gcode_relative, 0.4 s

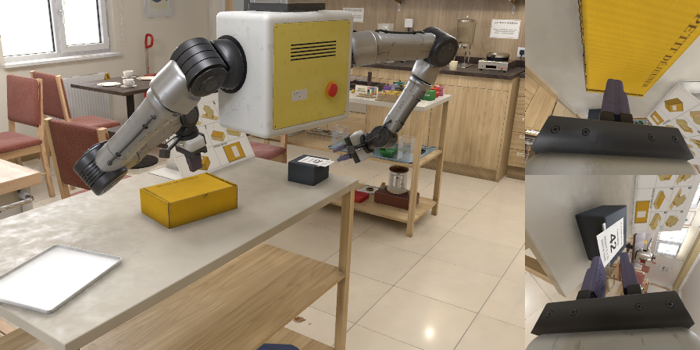R 210 -491 125, 86 23 -46, 42 21 88, 24. L 355 26 157, 3 -25 -97, 100 -4 5, 0. Base. Camera -955 973 665, 69 -65 -32, -68 -73 0

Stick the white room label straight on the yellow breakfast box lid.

T1 G91 G1 X-9.7 Y-17.1 Z-14.9 A5.9 B-3.4 C-2.5 S24.0
T2 G91 G1 X62.6 Y-13.7 Z27.1 A10.6 B1.4 C0.6 S0.0
